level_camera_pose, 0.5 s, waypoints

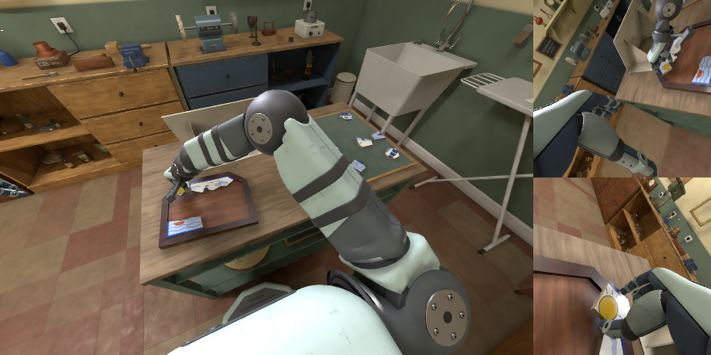R -297 512 348, -5 100 4, -86 -6 51, 28, tips 13 12 104, 13 67 105, 5 38 52, -8 36 47. L -486 291 134, 0 100 1, -15 1 -99, 81, tips 13 10 103, 18 -89 104, 3 -90 105, -11 -90 102. Base. Head -21 53. Camera 565, 0 80 61, 100 0 0
R426628337495600504414494551028t500500500i500500500m500500500r500500500 L378573283500600501485501401081t500500500i500500500m500500500r500500500 B500500500 E500500

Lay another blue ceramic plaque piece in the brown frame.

R425632336497600505414495550013t501513498i501488499
